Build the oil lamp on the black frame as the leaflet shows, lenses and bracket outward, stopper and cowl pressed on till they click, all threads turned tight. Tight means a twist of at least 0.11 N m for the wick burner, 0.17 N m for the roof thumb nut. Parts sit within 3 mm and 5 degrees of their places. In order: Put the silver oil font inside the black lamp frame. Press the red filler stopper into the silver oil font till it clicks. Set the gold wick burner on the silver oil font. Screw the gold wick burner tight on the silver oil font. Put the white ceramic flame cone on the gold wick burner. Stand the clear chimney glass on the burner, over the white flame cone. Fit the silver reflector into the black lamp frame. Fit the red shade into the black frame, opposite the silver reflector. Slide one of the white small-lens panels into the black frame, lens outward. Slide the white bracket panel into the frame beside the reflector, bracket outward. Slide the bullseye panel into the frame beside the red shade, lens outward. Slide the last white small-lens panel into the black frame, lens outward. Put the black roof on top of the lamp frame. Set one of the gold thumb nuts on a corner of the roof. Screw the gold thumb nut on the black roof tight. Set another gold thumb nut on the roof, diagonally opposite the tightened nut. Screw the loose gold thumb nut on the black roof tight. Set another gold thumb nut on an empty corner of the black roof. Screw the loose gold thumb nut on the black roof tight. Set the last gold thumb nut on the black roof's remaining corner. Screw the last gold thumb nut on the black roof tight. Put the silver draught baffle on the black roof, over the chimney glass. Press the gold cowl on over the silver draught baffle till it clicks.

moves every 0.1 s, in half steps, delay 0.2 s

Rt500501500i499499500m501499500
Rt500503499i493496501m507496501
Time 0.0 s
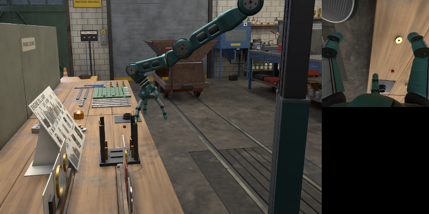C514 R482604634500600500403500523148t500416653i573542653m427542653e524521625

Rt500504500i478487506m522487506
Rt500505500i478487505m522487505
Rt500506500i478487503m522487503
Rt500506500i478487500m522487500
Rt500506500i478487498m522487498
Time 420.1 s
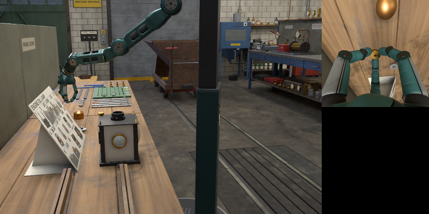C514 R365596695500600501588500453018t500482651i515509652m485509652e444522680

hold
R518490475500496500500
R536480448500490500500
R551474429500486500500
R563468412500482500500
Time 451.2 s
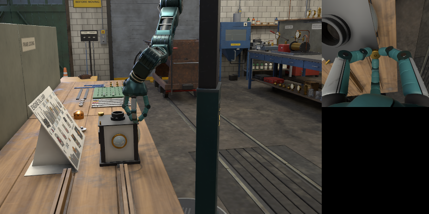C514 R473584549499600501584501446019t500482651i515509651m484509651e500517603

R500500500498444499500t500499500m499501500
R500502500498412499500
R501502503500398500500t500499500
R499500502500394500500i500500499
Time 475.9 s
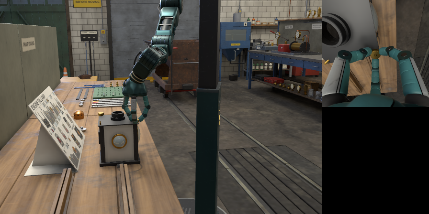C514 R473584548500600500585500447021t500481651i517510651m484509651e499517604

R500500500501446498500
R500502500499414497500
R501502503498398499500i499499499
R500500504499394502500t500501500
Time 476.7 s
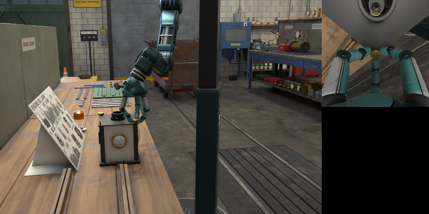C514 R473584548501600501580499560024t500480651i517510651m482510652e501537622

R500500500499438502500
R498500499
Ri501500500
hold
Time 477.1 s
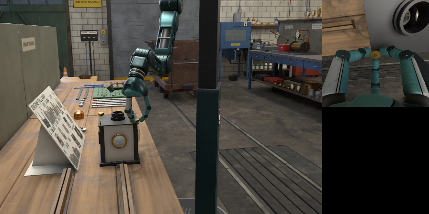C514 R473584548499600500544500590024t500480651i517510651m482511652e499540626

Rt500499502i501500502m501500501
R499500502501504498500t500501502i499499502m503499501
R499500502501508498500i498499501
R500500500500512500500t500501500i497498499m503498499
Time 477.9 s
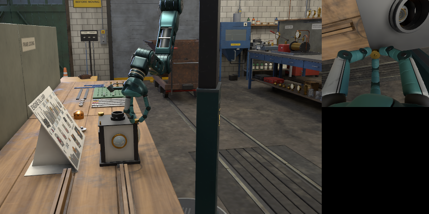C514 R473584549501600500565499576020t500481651i515509651m484509652e500539625

R500500500502604501500t500509496i488493494m514492493
R501498498502606501500t500511495i486492492m516491491
R501498498502604501500t500512494i484491491m517490490
R498498499502604501500
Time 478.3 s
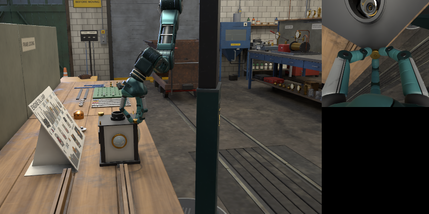C514 R473584549501600500600499498019t500482651i515509651m485509651e502531615

R498498499500598500500
R498498499500560500500
R498498499500520500500
hold
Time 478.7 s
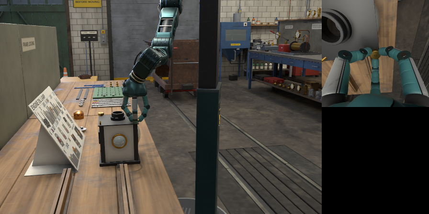C514 R473584549500600500584500446018t500482651i515509651m485509651e499517603

R498498499500500500500
hold
hold
R498498499498496499500t500509496i488493493m513493493
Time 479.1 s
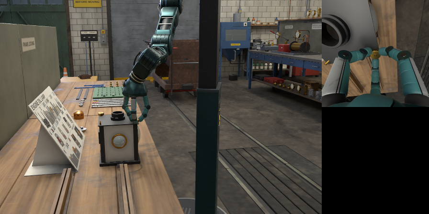C514 R473584549500600501583500445018t500482651i515509651m485509651e499516603

R500498500498490499500t500503499i496498498m504497498
R500496500500486500500t500499500i501500500m499500500
R500498500500476500500t500499500m499501500
R500500500498444499500t500498500i501501500m499501500
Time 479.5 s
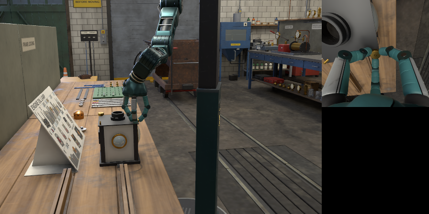C514 R473584549500600500586500450021t500481652i516509652m483510652e500518604

R500500500498412499500
R499500502500400500500
R499500502500396500500i500500499
R499502502500396500500
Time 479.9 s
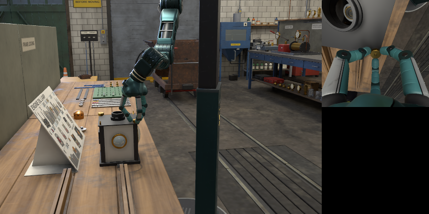C514 R473584548501600500600499505024t500479652i518510652m482510652e502530614

R499502502498396499500
R499500502498396499500t500499500m499501500
R499500502497402501500i502501501m498501500
R498500499497438501500t500498500
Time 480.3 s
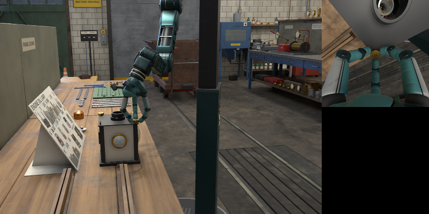C514 R473584548501600501567499574025t500479652i518510651m482510652e500539624

hold
R500500500t500498501i501501501m499501501
hold
Rt500501501i499499501m502499501
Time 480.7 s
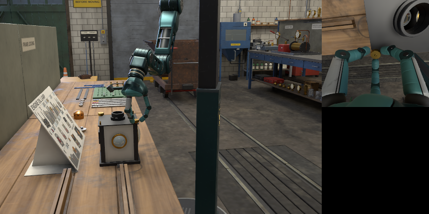C514 R473584548500600500544500590029t500477652i520511652m480512652e498540626

R499500502500504500500t500505500i496498500m505497500
R499500502502508501500t500503500i498499500m502499500
R501500503502512501500t500505498i494496497m506496497
R500500500500522500500t500509496i488493494m512493493
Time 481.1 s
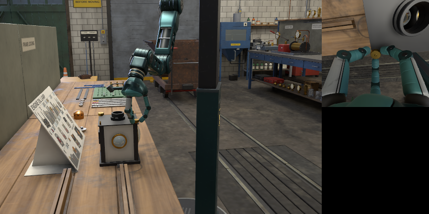C514 R473584548500600500547500588024t500480652i518510653m482510653e499540626

R500500500501554498500t500510495i487492493m514492492
R500500500501588498500t500509496
R500500500502602501500t500509496m513492493
R500498500501604503500t500510495i487492493m515491492
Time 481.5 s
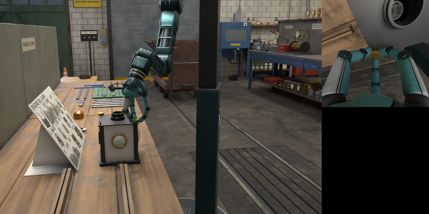C514 R473584549501600500578499563019t500482651i515509651m484509652e500538623

R501498498501604503500t500512495i485491492m517490491
R501498498500606500500t500510495i487492493m515491492
R500498500500604500500t500509496i488493494m513492493
R500498500502596501500t500510495i486492492m515491492
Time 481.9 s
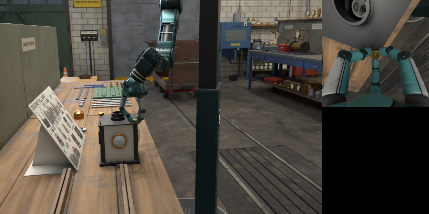C514 R473584549501600500599499488019t500482651i515509651m484509652e501528612

R498498499502560501500t500512495i485491492m517490491
R497498501500522500500t500513494i484490491m517490490
R499498502i483490490
hold
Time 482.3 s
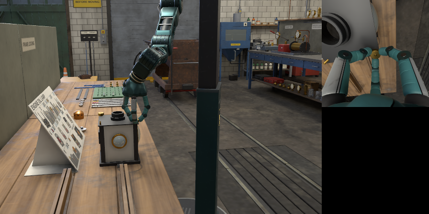C514 R473584548500600500584500446019t500482651i515509651m485509652e499517603

hold
hold
R500498500500498500500t500506497i491495496m509495496
R500498500500494500500t500501500i499500500m500500501
R499498502500488500500t500499500i501500500m499500500
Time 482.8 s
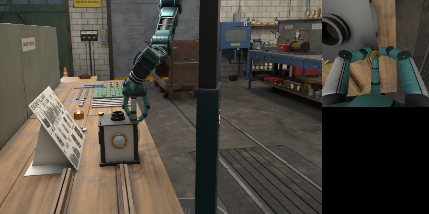C514 R473584548500600500584500446019t500482651i515509651m485509652e499517603

R499500502500478500500t500499500i501501500m499501500
R500500500500442500500t500498499i501501499m499501499
R501500498498404499500i501501499m499501499
R502500501498386499500t500498500
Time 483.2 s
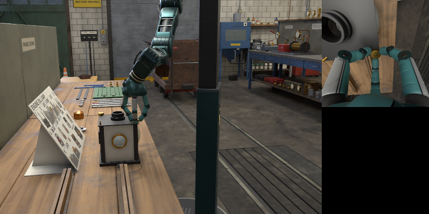C514 R473584548501600501595500469023t500480652i518510652m483510652e501523608

R498500504499392502500
R498500504499434502500i501500500m499501500
R497502501500476500500t500499501i502501501
Rm499501501
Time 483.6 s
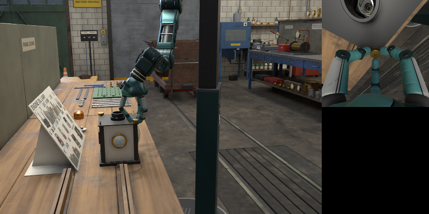C514 R473584549500600501593500536026t500479651i518511651m481511652e501535619

Rt500499501
R502500501t500499500
Rt500499500
R501498503498504499500t500505500i497498500m505497500
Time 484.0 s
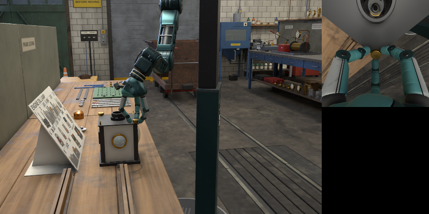C514 R473584548500600501591499541029t500477652i520511652m480512653e501535619

R499500502498506499500t500505500
R500500500500510500500t500505500i496498500m505497500
R500500500502516501500t500501500i496498500m501500499
R500500500500540500500t500505498i494497498m508495496
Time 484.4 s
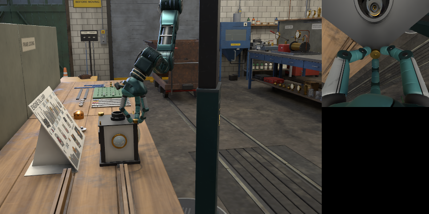C514 R473584549501600500593500538023t500481653i517510652m482510653e501535619

R502500501500580500500t500517492i481489489m522488487
R500500500500606500500t500524486i473484480m530483479
R501500498502610501500t500522488i476486483m527484482
R500498500502590501500t500525485i472484479m531482477
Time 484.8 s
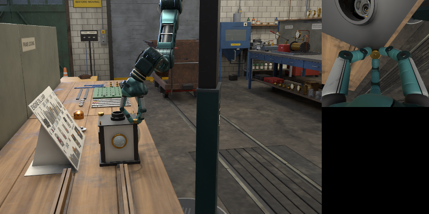C514 R473584549501600499599499484018t500482652i515508651m485509652e501527611

R497496501500550500500t500529482i469482475m534480473
Rm534480472
R500498500500502500500m534480473
Rt500528482i467481473m535479471
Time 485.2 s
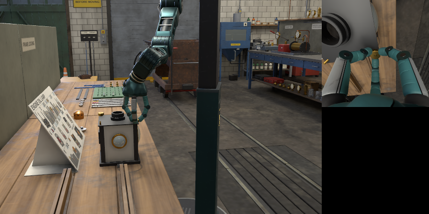C514 R473584549500600500584500445017t500483651i515508651m485509652e499518604

hold
hold
hold
R500496500
R501496498
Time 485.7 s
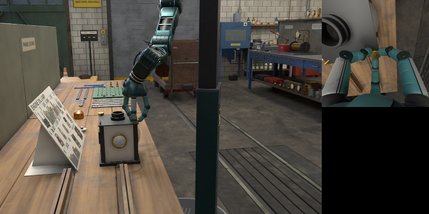C514 R473584549500600500584500446017t500483651i515508651m485509652e499517603

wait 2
R501494498t500518490i478487486m523486485
Rt500503498i496498498m504497498
R498492499t500499500i501500500m499500500
R500490500t500499500i501500500m499501500
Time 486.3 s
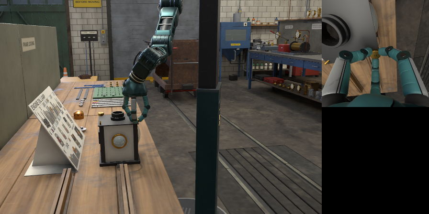C514 R473584549500600500584500446018t500483652i515509651m485509652e499517603

R500474500t500499500i501500500m498501500
R501464503t500498500
R501476503t500496500i503502500m496502500
Rt500496500i504502500m496502500
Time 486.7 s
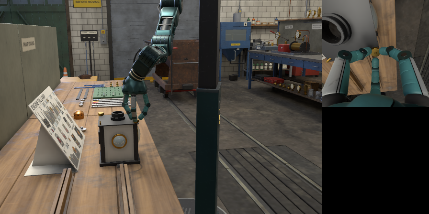C514 R473578548500600500584500445022t500480652i517510652m483510652e499518604

R500498500
hold
R499502502500494500500
R499512502500462500500
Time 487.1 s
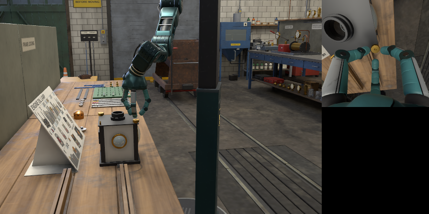C514 R473577548500600500584500445030t500477652i520512652m479512652e499517604

R501522503500430500500
R501524503500416500500
R501520503500412500500
R499514502500412500500
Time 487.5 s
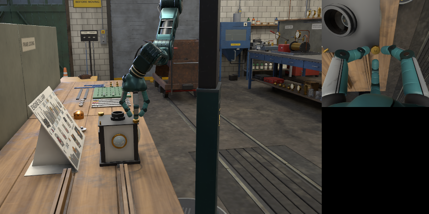C514 R473581548501600500598500478031t500477652i521512652m479512652e501527611

R499510502499418502500
R499504502497450501500
R500500500498482499500
R500500500
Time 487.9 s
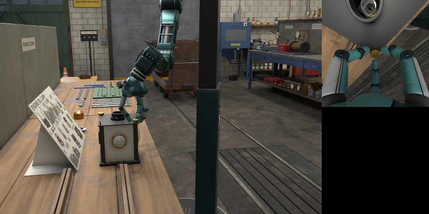C514 R473584549500600501592500539031t500476652i521512652m479512652e502536620

hold
hold
hold
hold
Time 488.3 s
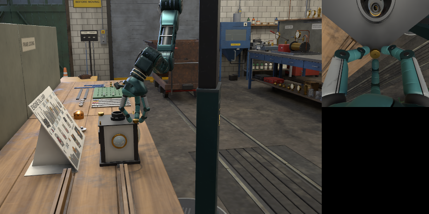C514 R473583549500600500591500542031t500476652i521512652m479512652e501536620

R499502502
hold
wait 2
R500500500500504500500t500504500i497498500m504498500
R500500500500508500500
